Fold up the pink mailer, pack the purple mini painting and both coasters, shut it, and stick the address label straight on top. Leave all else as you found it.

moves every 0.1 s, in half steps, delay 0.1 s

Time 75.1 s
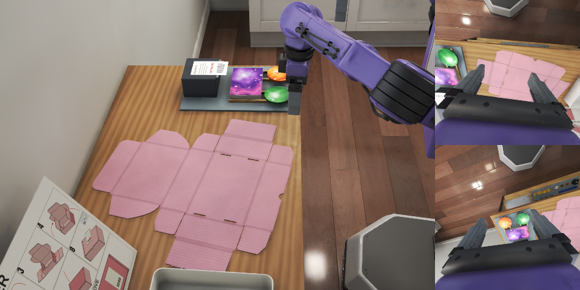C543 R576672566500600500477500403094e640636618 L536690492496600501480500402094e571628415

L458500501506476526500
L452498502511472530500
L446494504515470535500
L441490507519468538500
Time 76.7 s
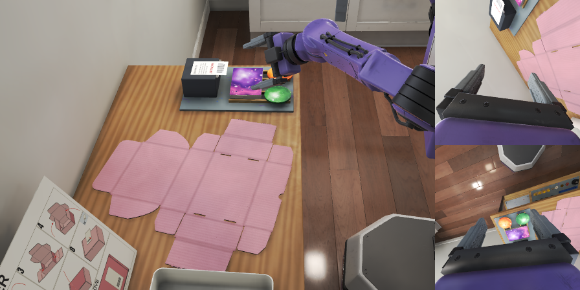C543 R576672566500600500477500403094e640636618 L511669513432546557508582443094e578626406

L585416598559570506500e499518476
L606432583544580503500e495522476
L624458561528584497500e495524476
L632486537512584492500e493524477
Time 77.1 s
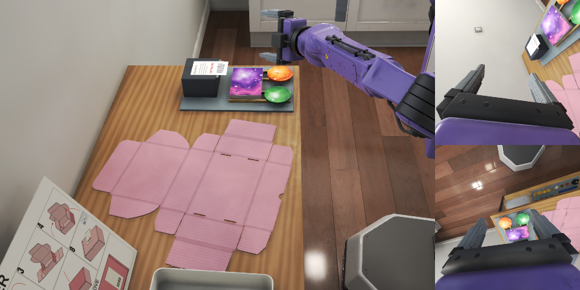C543 R576672566500600500477500403094e640636618 L524658527456525586490594467094e578628402

L635514511494582487500e494524479
L627542486478576487500e493524481
L614568459462568486500e495522480
L593588436449560487500e496522482
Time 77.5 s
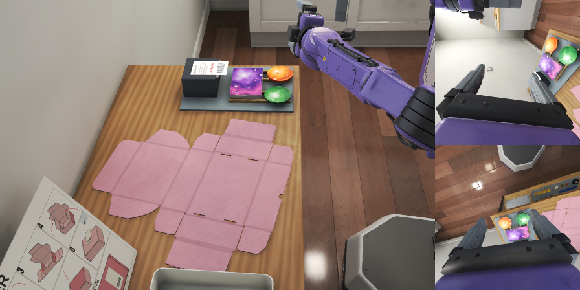C543 R576672566500600500477500403094e640636618 L545660528499529596483594471094e577632399

L572600415437550491500e495520485
L547606398430538495500e496520487
L522606388426526499500e497516486
L500602379424516504500e496516488
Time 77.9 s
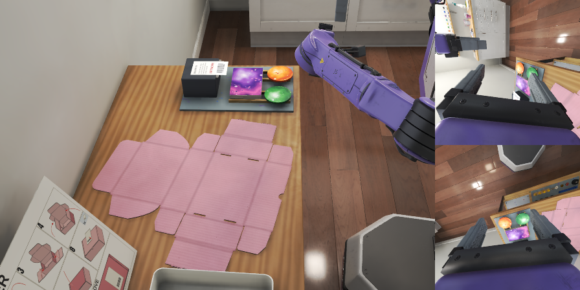C543 R576672566500600500477500403094e640636618 L557676515525558577476581447094e577635396

L482592375424508509500e497514490
L466578374427500514500e498512492
L456566377430496517500e499510494
L450552382436492521500e499508494
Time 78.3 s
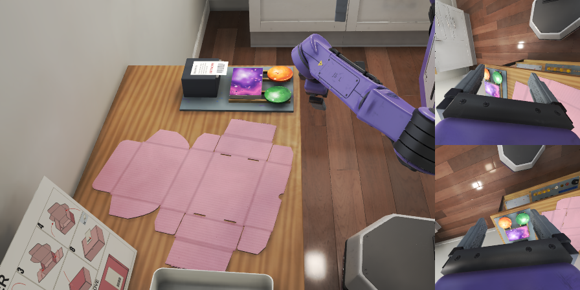C543 R576672566500600500477500403094e640636618 L554691495524585546470552420094e577638393

L448540392441488521500e499508494
L448528401448486521500e498506496
L451520415454486521500e498506496
L455512428463488521500e499504498
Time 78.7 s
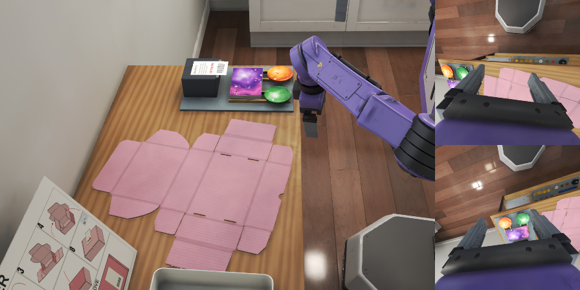C543 R576672566500600500477500403094e640636618 L546697477511598518472521406094e577639392

L462506443470490517500e499504498
L471502456478492513500e499502498
L480500470485496510500e500502500
L489500483
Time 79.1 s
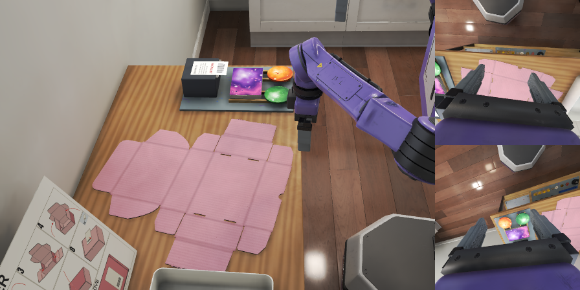C543 R576671566500600500477500403094e640636618 L540699468502600503476503403094e577640392

hold
hold
hold
B502500502
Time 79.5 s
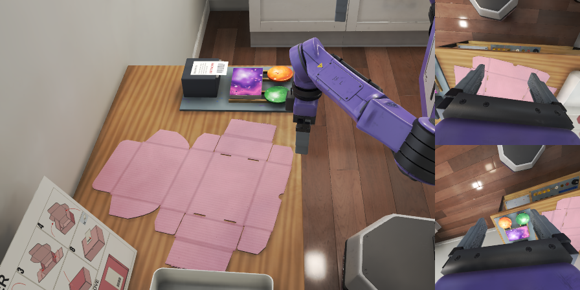C543 R576672566500600500477500403094e640636618 L539699466500600500476500403094e577640392

B509500512
B522501529
L495502498 B536502547
R487502497 L491504496501498497500 B546502559
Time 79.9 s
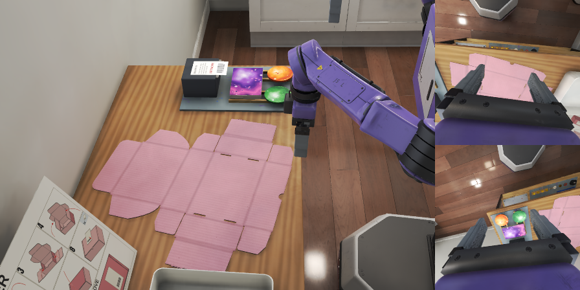C543 R564671562499600500484500401094e623636618 L534698460499600500484500401094e577640388

B552503565
R496500497 B552503567
B548503563
B540502551
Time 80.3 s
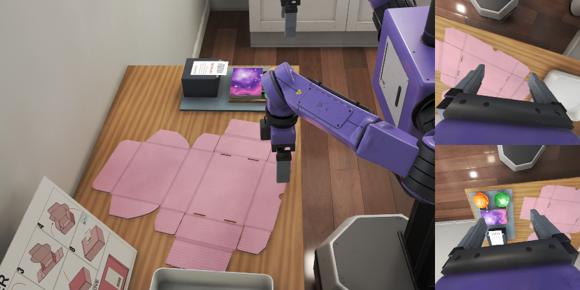C543 R530672547500600500503500400094e579636613 L521699441500600500503500400094e577640378

B529501536
L504498503 B514500517
hold
R512496505 L507496505
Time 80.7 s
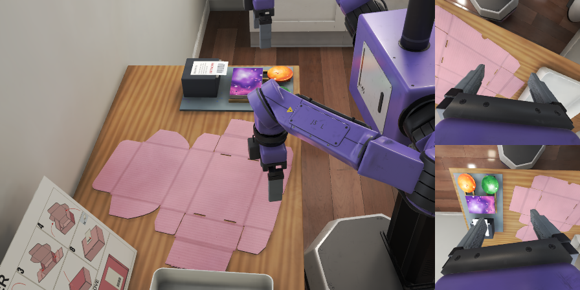C543 R519672540500600500509500400094e564636609 L517699433501600501510501400094e578640375

hold
hold
hold
hold
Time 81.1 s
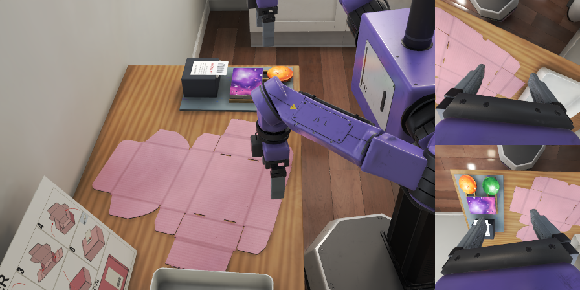C543 R520672540500600500509500400094e565636609 L517699434500600500510500400094e577640375

R503500501
hold
hold
hold
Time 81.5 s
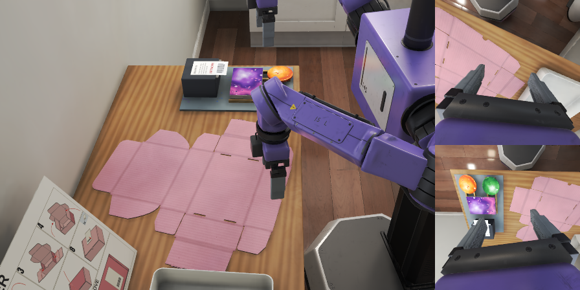C543 R521671540499600500509500400094e565636609 L517699434500600500510500400094e577640375

R476538492502508508460 L455522496502508508460
R453578486501516515460 L413542492501516515460
R431612478502522521460 L376562488502522521460e442534513
R421622477503522523460 L361568486501524524460e437542513
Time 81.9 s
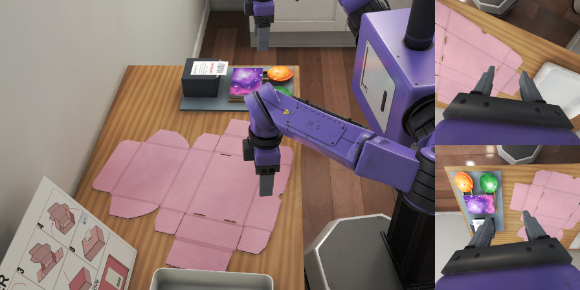C543 R515681538493600501502501400054e561638609 L507704433494600501503501400040e572642377

R420624475504522525460e448532486 L360570487502524526460e438548515
R425622475502524526475e445532480 L361568486503526528500e440548519
R425622475500524527500e445532476 L362568488503526528500e442550522
R423622476500524527500e444528468 L360568487503526528500e441552525
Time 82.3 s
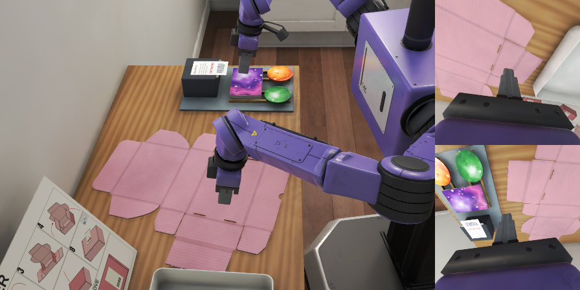C543 R502701535481598505489503401000e552643606 L484715431481598504489502401000e562650380

R421624477502524526500e440528461 L360568487503524528500e441556529
R423624476502524526500e437530453 L360568487503524528500e443560533
R425624475502522526500e435534445 L361568486503524528500e442566540
R430618477502522526500e438536444 L369564487503524528500e444568544
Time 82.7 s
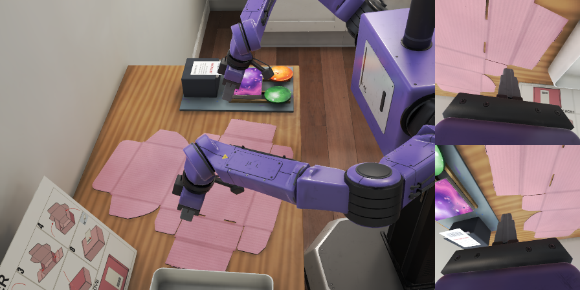C543 R489721531469594510475502403000e542647598 L461726429469595510475502403000e552659386

R449586483 L403548490
R470546490499508512500 L446526495500510513500
hold
L498498501
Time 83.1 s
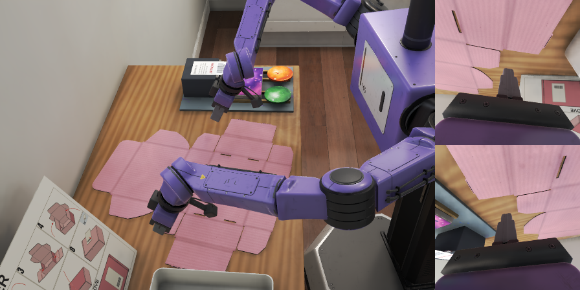C543 R482732529462592513468501405000e536651592 L449732428462592513468500405000e547666391

L502498499501500502500
hold
R500502500
hold
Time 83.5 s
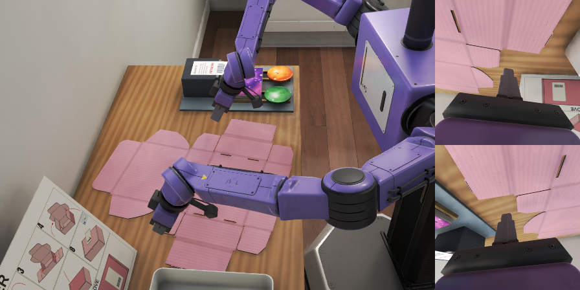C543 R483732529462591513468500405000e536651593 L449732428462591513468500405000e547666390

R496516502 L496514502
R486546503 L486544503500498500500
R481562503 L481560503
R485556501 L485556501
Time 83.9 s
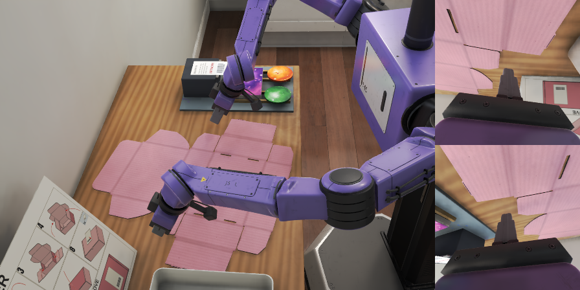C543 R481739529462591513468500405000e535653591 L447739429462591513468500405000e545668393

R493536499 L492536502
R500522500 L500522500
R503520501 L502516499
R503526501500500500500e495518498 L502522499
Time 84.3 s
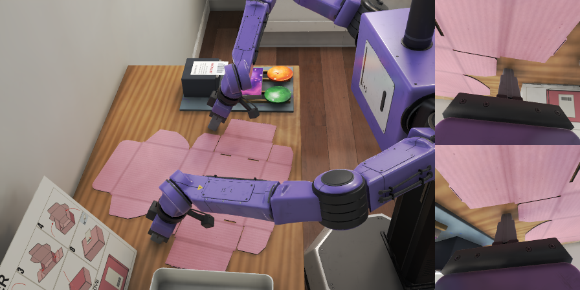C543 R480741529461591513468500405000e533654590 L447742429461591513469500405000e544670394

R503528501 L500524500
R503530501
hold
hold
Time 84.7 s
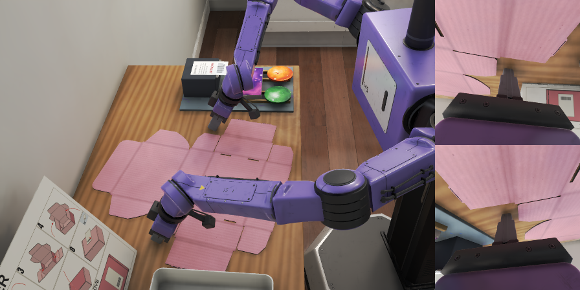C543 R480741529459590513468499405000e533655590 L447742429460591513469500405000e544671394

R511516490 L514512502
R520502481 L527502504
R527500473 L538498508
R532500466498498496500 L548498507501498497500e521484471
R523500470498488496500 L570498492501488497500e539484454
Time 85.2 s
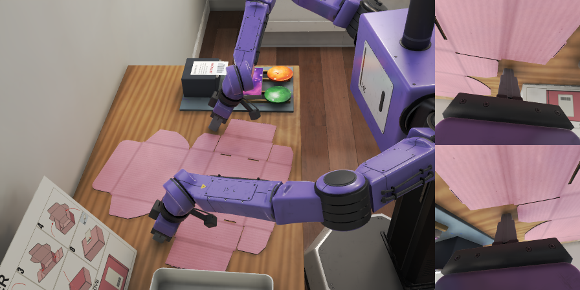C543 R482741527460591514468500405000e533654588 L450741430460591512469499405000e547668390

R510500479499476498500 L592498474502476499500
R499500485499466498500 L611498467500468500500
R497500486500462500500e506516521 L623500465500464500500
R498500483500462500500 L629500467499462498500
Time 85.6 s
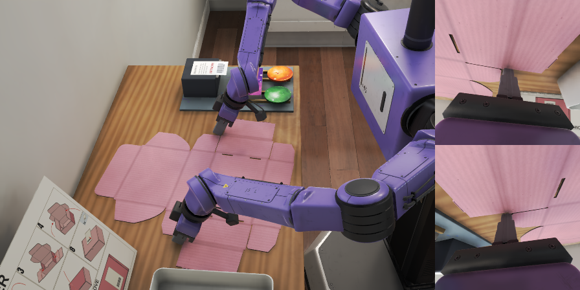C543 R484741523460591507484500401000e533655590 L467741425459591506484500401000e557663379

R498500479500462500500 L632502468501460497500
R498500474498462501500 L631502472501460497500e583494447
R500500473498464501500 L627502477502464499500e583506452
R506500481500474500500 L598500485500474500500e566512462
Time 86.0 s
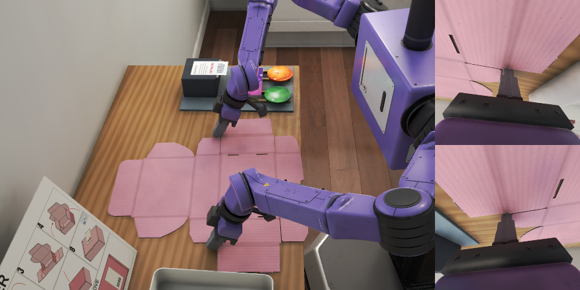C543 R483741520459591499502500400000e534657592 L486741420459591499503500400000e571662370

R511500490 L560500495
R510500493 L526502503499494498500
R505500493 L508502507
hold
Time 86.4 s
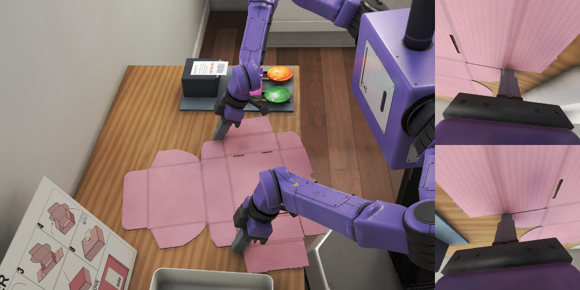C543 R485741518459591496511501401000e534657592 L496741419459591495512500401000e576663367

hold
R501502502 L502500499
R497500508497500499500 L499500494
R490492512 L493492486
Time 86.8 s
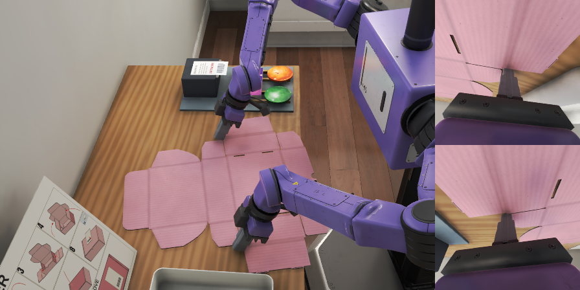C543 R485741517459591496511501401000e534657592 L496741419459591495512500401000e576663367

R483484515 L487484482
R483484511 L486484485
hold
L496496497
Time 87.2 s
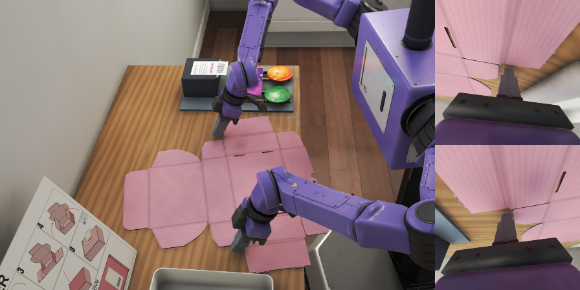C543 R483739519460591495511500401000e535656594 L494739417459591495512500401000e576662367

hold
hold
R482498491500500487530 L479498513503500487540
R465496479500498473500e479508466 L459496525507502474540
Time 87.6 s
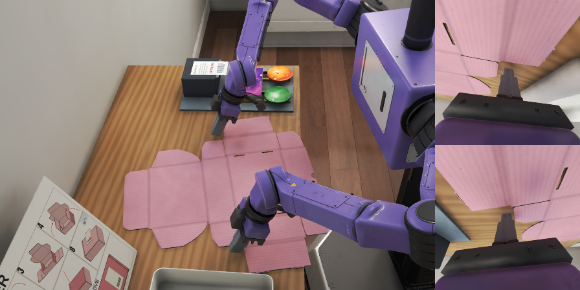C543 R482739519461592495511500401000e535656593 L494739417460592495512500401012e576662368

R450494471497498463500 L440494537511502463540
R445496470497498459500 L436494541511502459528
R444492468495498458500 L436492543511502459500
R445492467495498458500 L436490541512502461500
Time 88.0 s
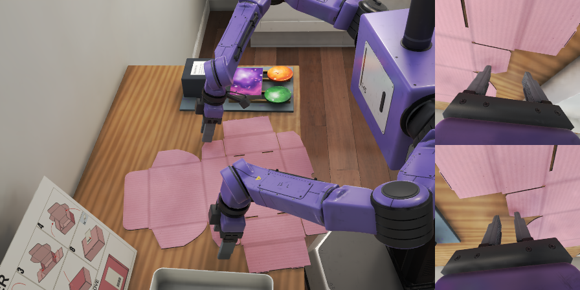C543 R473738515482598494512496401030e529659584 L484738423481598500511503401068e560658378

R436496465496498464500 L425494538510502466500
R422502465497498472500 L411500531509502473500e412532593
R404508465498500483500 L399508521e418546595
R397512469 L392514512
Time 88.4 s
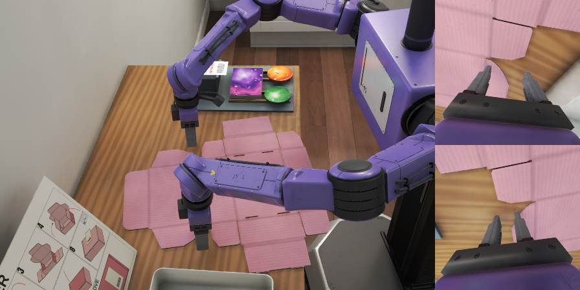C543 R461738509500600492512492401030e523665568 L470738428499600505511506401068e545662394

R416518475 L412520504502500499500
R449526483 L445526503
R479526488 L476524505
R494518487 L492516511
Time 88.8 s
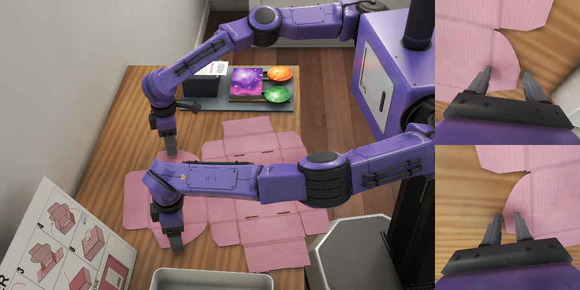C543 R451742506502600492511491401030e521673552 L459742430500600507510507401068e538669405

R499508485 L496508515
R500502482 L497504517
R501498484 L498498514
R501490488 L498490510
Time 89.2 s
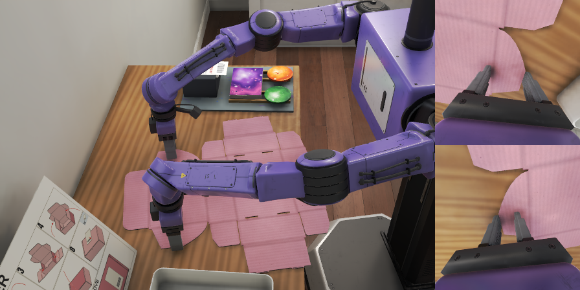C543 R450742504501600493511493401032e521673550 L459742432500600505511505401070e538669407

R501482488 L498480510
R503474487 L499472512
R505466484e502492504 L500464518
R504458478 L498458523
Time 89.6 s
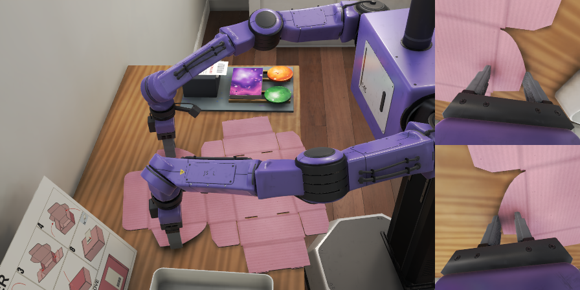C543 R450739503501600493511493401032e521672549 L458739432499600505511505401070e538667407

R505452466 L497454535
R505450453 L495450547
R509456442491498500500 L494454559513500503500
R508468436481498498500 L492464564529500504500e501500497
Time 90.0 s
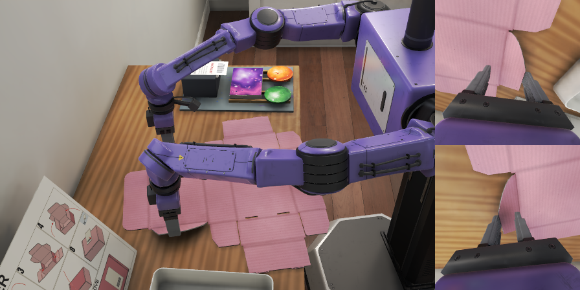C543 R451730498501600493511493401032e522669546 L458730437499600505511505401070e537663410

R508488431471498496500 L491482567542500504500e505514484
R509506428466500495500 L492500569549500505500e505528475
R510526426466500495500 L493520566552500505500e505538470
R510544426468500494500 L491540563554500505500e505552470
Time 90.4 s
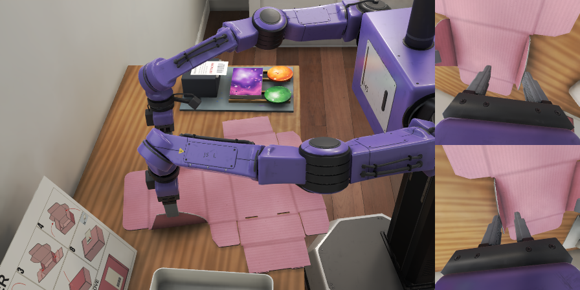C543 R452726488501597477511477403030e522669544 L457724448496596527510527404067e538664408

R509562433468500494500 L494556550553500503500
R507576447470500493500 L494564532553500503500
R498560465473500496500 L490536525545498504500
R501536479 L498526519
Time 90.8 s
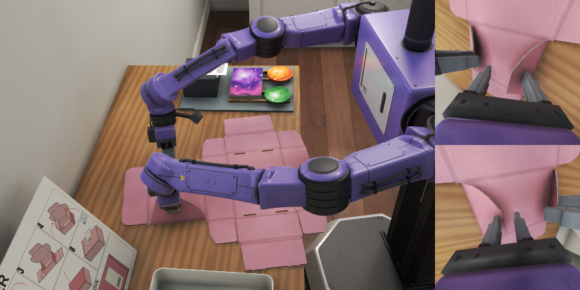C543 R453736478505592461510461409031e522676544 L456733454495585553509553416068e539674403

R504522489 L502518513
hold
R498488505505500502500 L499492498493500499500
R496458520514500502500 L499464489476500496500
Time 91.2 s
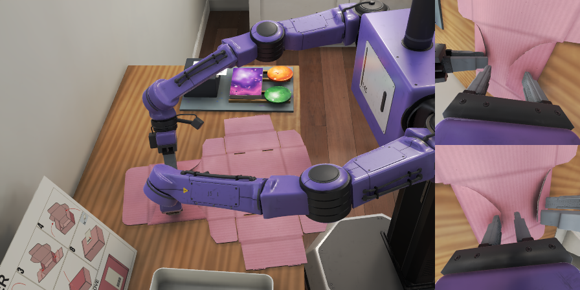C543 R454738477504591459511458410030e522678544 L456734456494582556509557418068e539675403

R493438548523500502500 L504448464462500495500
R491438580529502504500 L509448433455500496500
R491448585523502502500 L508474422455500496500e504462503
R493454566 L500506433459500498500
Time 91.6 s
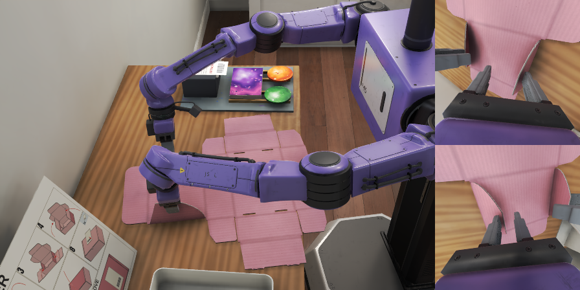C543 R452728488502596471511471405030e522670548 L457727448495593537510537408068e539666404

R495456538 L494532452462500499500
R496456522500498500500e501484520 L489546465462500501500
R499466516 L489548470463498503500
R500478509 L490548471463498503500
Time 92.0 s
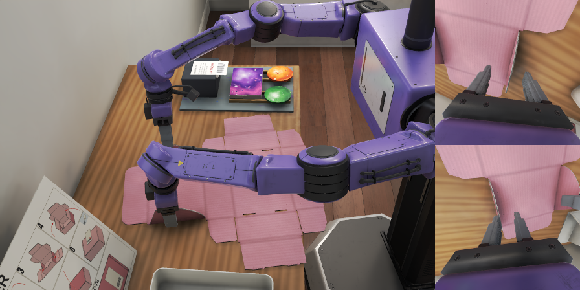C543 R452721493503596473511473404030e522666552 L455733440495599516510516402068e537666408

L493538477471498501500
L495522485482500500500
hold
L499502498
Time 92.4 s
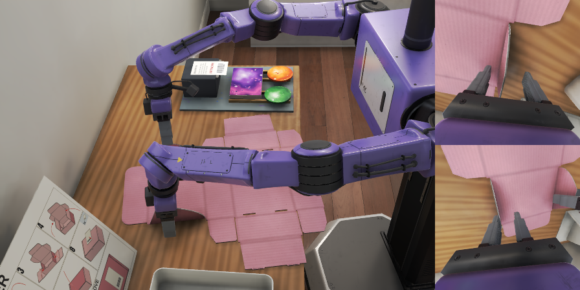C543 R451720493503596473511473404030e522666552 L454738437495600503511504401068e536667412

hold
hold
R500534513513504500500 L504492503503500501500
R500568522528508502500 L505482506506500499500
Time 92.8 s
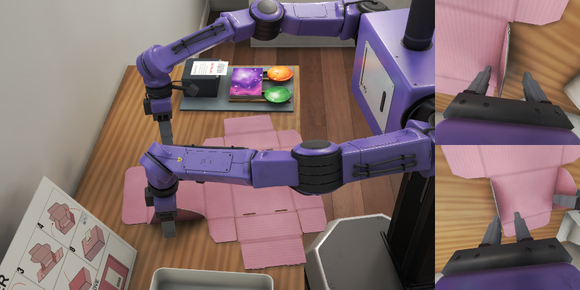C543 R451721494503597474511474404030e522666552 L454738438495600503511504401068e536667412

R501604520539506503500 L509474509510500497500
R502614504538504504500 L510474511512500496500
R502594481526498503500 L510474511512500496500
R502560463515496504500 L510472511510500497500
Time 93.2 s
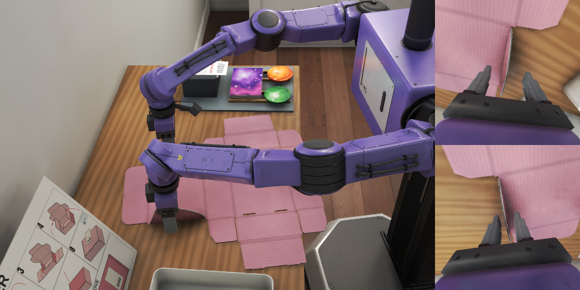C543 R452738495501600494508494401030e522673542 L456734439496600509511509401068e537665410

R503528461 L512472510510500497500
R504512467 L511472513510500497500
R504510480500498500500 L506476521513500498500
R501510488 L500480536513500500500
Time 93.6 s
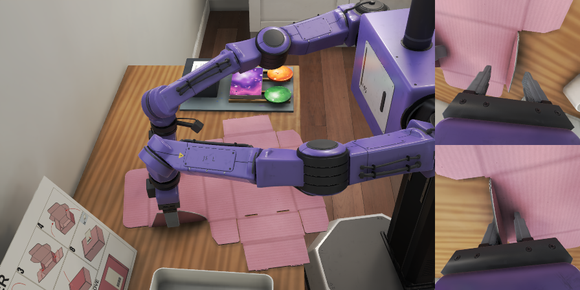C543 R452742490501600496510496401030e525678531 L457729442497599516511516402068e538663408

L495492549518500500500
L494502559521500503500e492520506
R500504500 L492514560526500503500
L493524557529500504500
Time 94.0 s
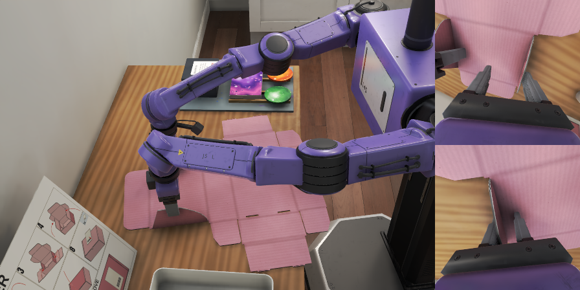C543 R452742489501600496511496401030e526679529 L457728450497597525511526404068e537665409

L493532548530500503500
L496540540529500504500
L496540527
L497536517512500501500
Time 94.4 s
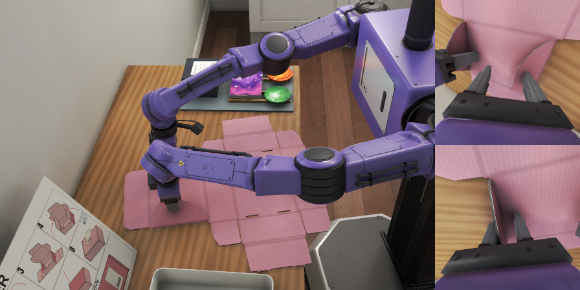C543 R452742489501600496511496401030e526679529 L456734457495592540510540409068e537671408

R500498500 L498524510
R501490502 L499510503500500500500
R500478509 L501478488491500500500
R497464517498500501500 L504450471479500499500
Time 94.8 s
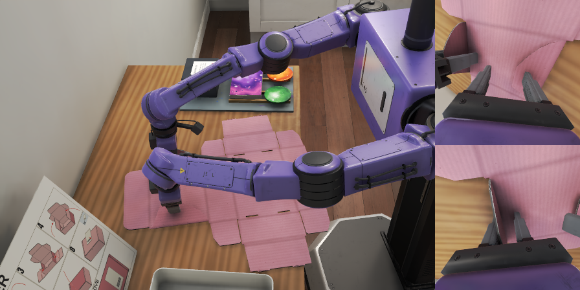C543 R452741489501600496511496401030e525678531 L456736458495591540510541409068e537672409

R497440521487500500500 L507438438471500496500
R499418521474500497500e478450596 L509450415467500496500e511460486
R499400516463500494500 L504490413466498499500
R499398512459500494500 L496528428464498500500
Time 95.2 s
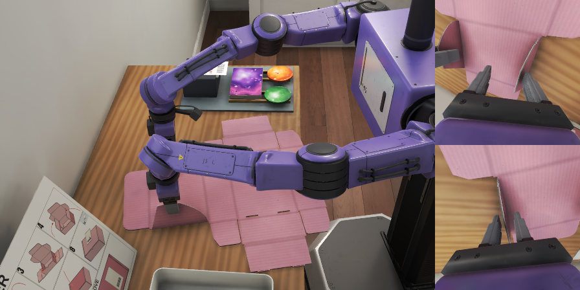C543 R452730493502599485511485402030e522670545 L457728446496597525511525404068e538665407

R499424507469500496500 L488556444463498503500
L485562456463500503500
L489546470473500504500
R500496500
